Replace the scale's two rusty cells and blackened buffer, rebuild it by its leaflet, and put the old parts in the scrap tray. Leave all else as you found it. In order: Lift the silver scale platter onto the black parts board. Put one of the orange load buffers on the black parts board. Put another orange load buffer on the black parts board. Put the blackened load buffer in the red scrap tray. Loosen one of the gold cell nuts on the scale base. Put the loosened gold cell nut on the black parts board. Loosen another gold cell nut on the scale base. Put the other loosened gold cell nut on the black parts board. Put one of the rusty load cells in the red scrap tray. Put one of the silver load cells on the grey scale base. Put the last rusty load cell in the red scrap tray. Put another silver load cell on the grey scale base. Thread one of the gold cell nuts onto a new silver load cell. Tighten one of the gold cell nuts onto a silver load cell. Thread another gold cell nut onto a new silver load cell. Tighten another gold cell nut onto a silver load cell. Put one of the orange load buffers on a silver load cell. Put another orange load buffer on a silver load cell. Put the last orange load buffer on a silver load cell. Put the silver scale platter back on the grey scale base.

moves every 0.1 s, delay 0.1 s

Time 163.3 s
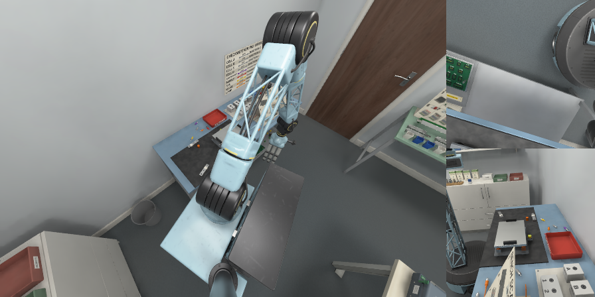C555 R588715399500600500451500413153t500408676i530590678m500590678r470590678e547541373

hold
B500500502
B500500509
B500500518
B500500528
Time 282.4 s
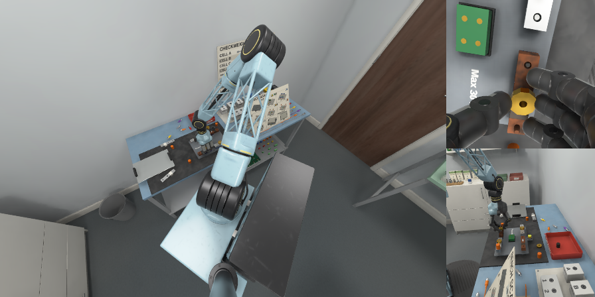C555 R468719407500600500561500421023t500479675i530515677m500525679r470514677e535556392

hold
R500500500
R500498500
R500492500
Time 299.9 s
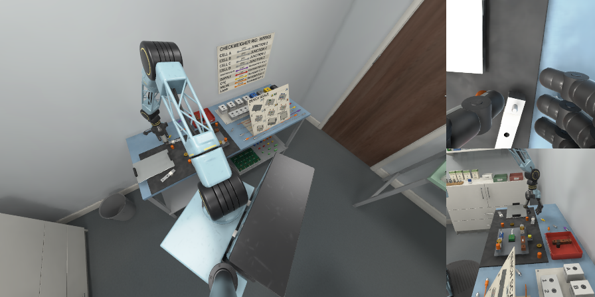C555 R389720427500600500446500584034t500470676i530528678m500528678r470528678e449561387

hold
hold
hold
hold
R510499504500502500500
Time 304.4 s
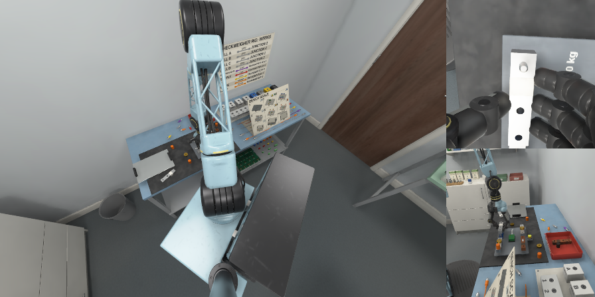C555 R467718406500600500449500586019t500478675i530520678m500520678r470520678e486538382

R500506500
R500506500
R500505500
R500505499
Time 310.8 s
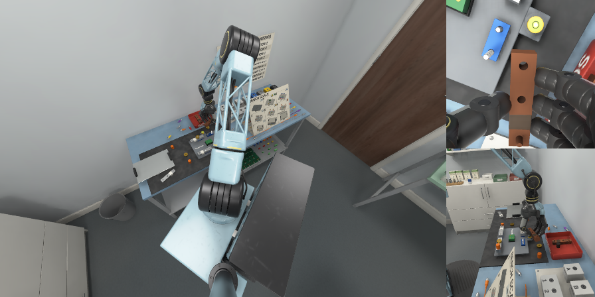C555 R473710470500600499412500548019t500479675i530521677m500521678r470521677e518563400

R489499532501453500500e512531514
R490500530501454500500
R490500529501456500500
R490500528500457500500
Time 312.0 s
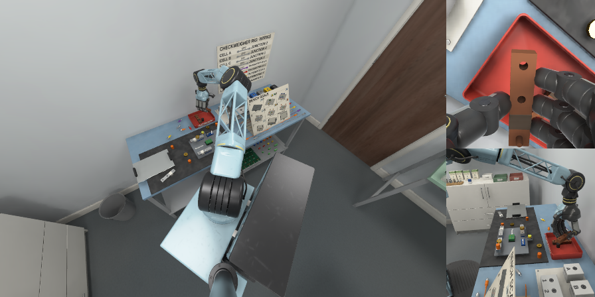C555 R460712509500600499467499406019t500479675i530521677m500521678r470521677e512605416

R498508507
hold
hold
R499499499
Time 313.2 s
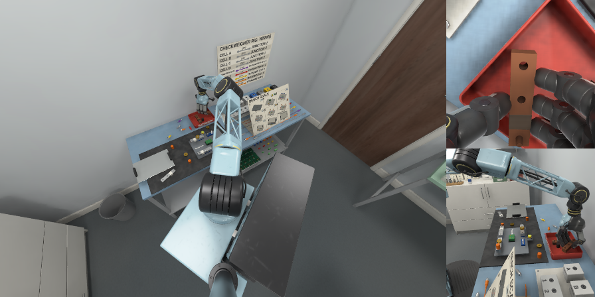C555 R459727513500600500468500405019t500479675i530521677m500521678r470521677e508616417

R500516500t500512496i500493498m500493498r500492498
R500509499t500505498i500497499m500497499r500497499
R500504499t500499500i500501500m500501500r500501500
hold
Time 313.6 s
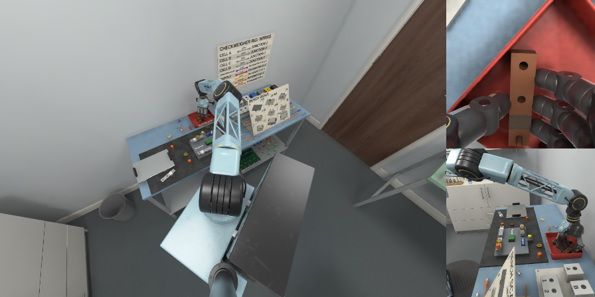C555 R459733513500600500468500405020t500478675i530521678m500521678r470521678e507619418

Ri500501500m500501500r500501500
Rt500500499i500501500m500501500r500501500
Rt500499500i500502500m500502500r500502500
hold
Rt500499500i500501500r500501500
hold
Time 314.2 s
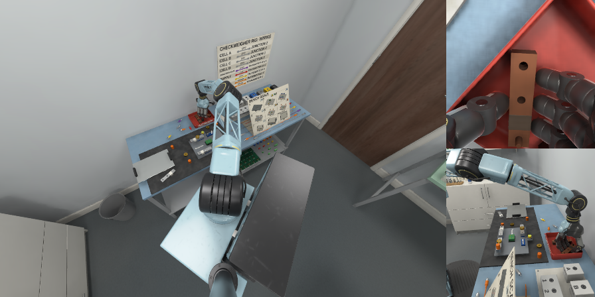C555 R459733513500600500468500405025t500475675i530524678m500524678r470524678e507619418

hold
R500488500e504495500
R500475499t500497500i500502500m500502500r500502500
R499462497t500495501i500504500m500504500r500504500
R497460491
R492464477499498500500
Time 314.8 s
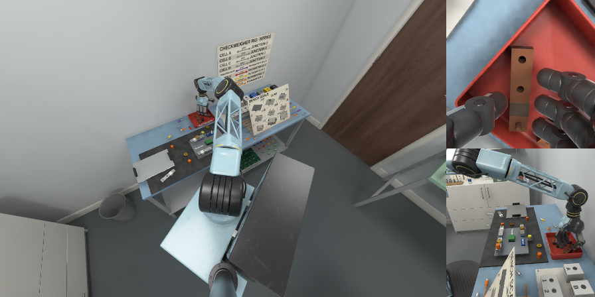C555 R458723512500600501468501405031t500472675i530526678m500526678r470526678e510609417

R487473460499496500500e519457491
R482484447499493500500t500499500e521459489
R480492440499491500500t500499500e516462489
R479498437499489500500e512466489
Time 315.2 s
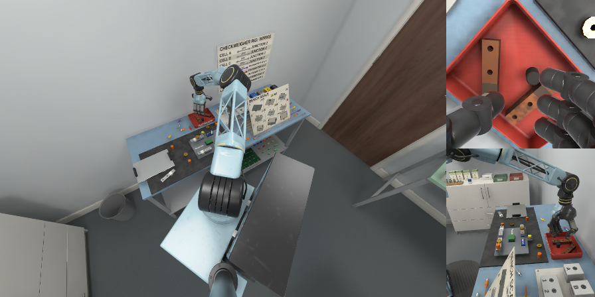C555 R453714495500600501474501403034t500471676i530528678m500528678r470528678e518592412

R479499436499487500500e510470489
R479500436499485500500e507475490
R479500437499483500500
R477500437498482500500
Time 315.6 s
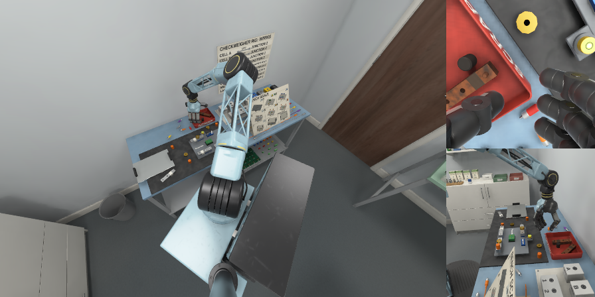C555 R445713470500600501493501400035t500470676i530528678m500528678r470528678e520579408

R478499437498481500500e498481493
R478500437499480500500e497484494
R479500437499480501500e495485494
R478500437499480501500e490486495
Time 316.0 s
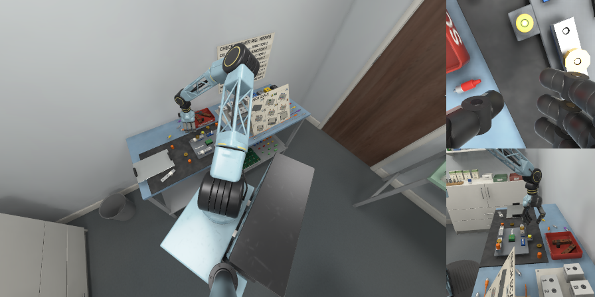C555 R436714444501600501520501402035t500470676i530528678m500528678r470528678e518572405

R479500437499480500500e487487496
R479500437499480500500e484489496
R479500437499481500500e481489496
R479500437499482500500e479492497
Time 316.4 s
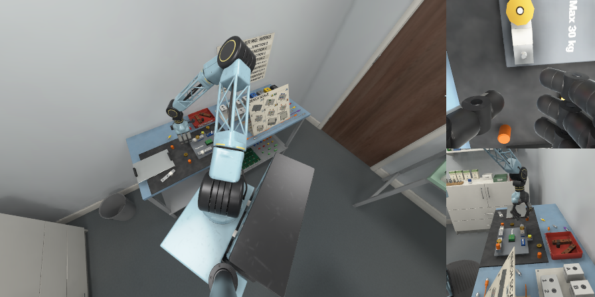C555 R428713418500600501546501411035t500470676i530528678m500528678r470528678e511566403

R479499437499482500500e475493498
R479500437499484500500e472494498
R479499437499485500500e468494497
R479500437499488500500e465497497
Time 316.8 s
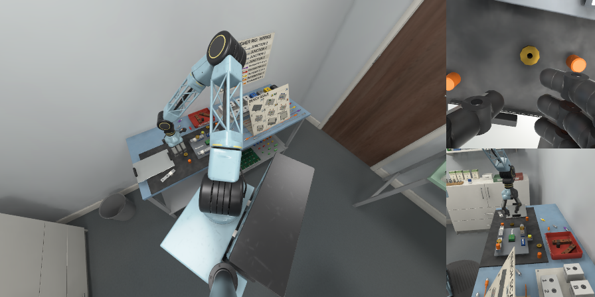C555 R420714393500600501566501425035t500470676i530528678m500528678r470528678e499563401

R479500437499489500500e462498497
R480503439499492500500e460502497
R481506444499494500500e459505498
R486511458e465510500
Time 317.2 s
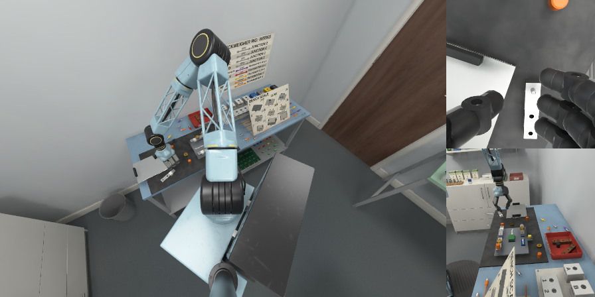C555 R412714368500600501576500435035t500470676i530528678m500528678r470528678e483562400

R492513474e475512502
R497511489e488510503
R499504496e497505502
R500500499500499500500
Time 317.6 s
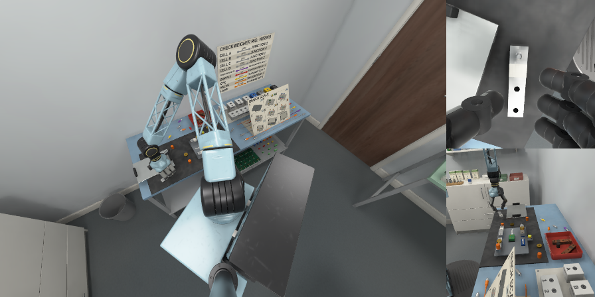C555 R409719358500600500577500436035t500470676i530528678m500528678r470528678e476566401

hold
R499500500
R499504501
R498511503
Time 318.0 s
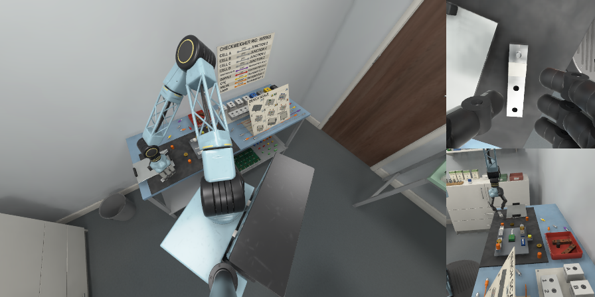C555 R408719358500600500577500437035t500470676i530528678m500528678r470528678e476566401

R497520504
R498528503e490525509
R500529500t500503500i500497500m500497500r500497500e491526510
R500522500t500507500i500494500m500493500r500494500
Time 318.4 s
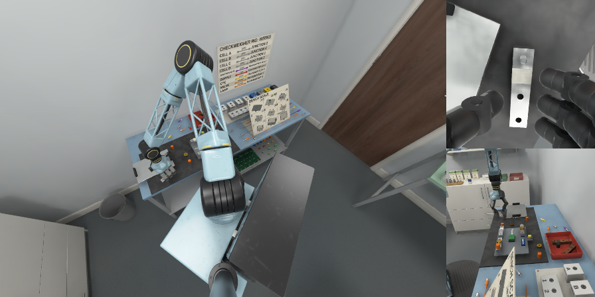C555 R408727359500600500577500437035t500470676i530528678m500528678r470528678e472575404

R500512500t500510500i500491500m500490500r500491500
Rt500505500i500496500m500495500r500496500
Rt500505500i500499500m500499500r500495500
R500500500t500504498i500499499m500498499r500499499
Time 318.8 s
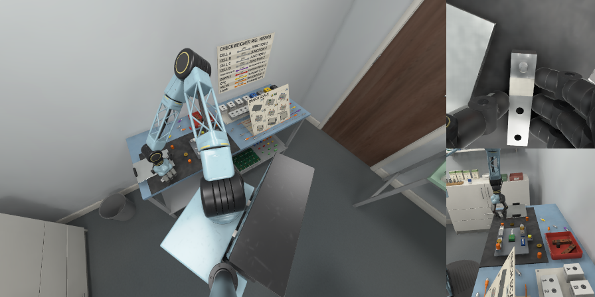C555 R408732359500600500577500437022t500476676i530522678m500521678r470521678e471578405

Rt500510496i500495498m500495498r500496498
R500499500t500516493i500491497m500491497r500493497
R500492500t500516493m500491497r500492497
R501483502500501500500t500516494
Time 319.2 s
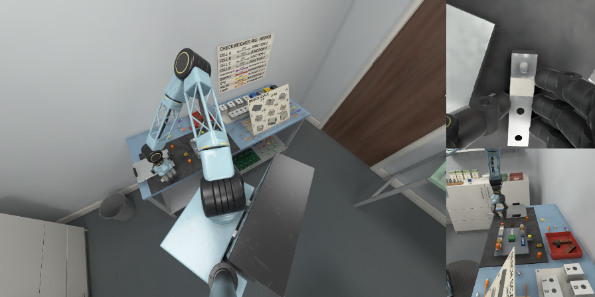C555 R408731359500600500577500437019t500479675i530521677m500521678r470520677e471577404

R506471508m500491497e520475493
R513464518500501500500e534469492
R524466532500502500500e547469493
R533474543499504500500e554474493
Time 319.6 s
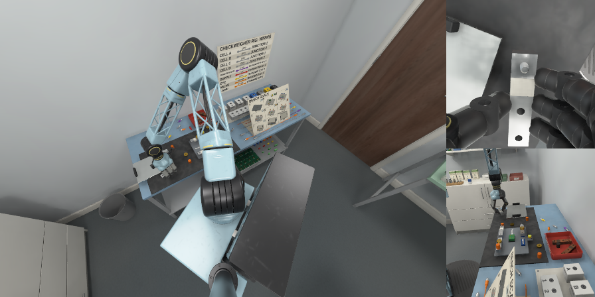C555 R413719366500600501576500435019t500479675i530521677m500521678r470520677e483565402

R539485550499505500500e557481495
R540492552500505500500e554490496
R540497552500506500500e550496497
R541499553500507500500e547498496
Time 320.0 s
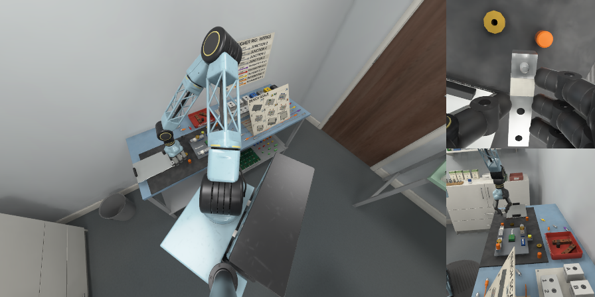C555 R428714386500600500571500430019t500479675i530521677m500521678r470520677e505560400

R542500554500508500500e545500496
R542500553501508500500e543502495
R541499552501507499500e540504495
R540499552501507499500e537506495
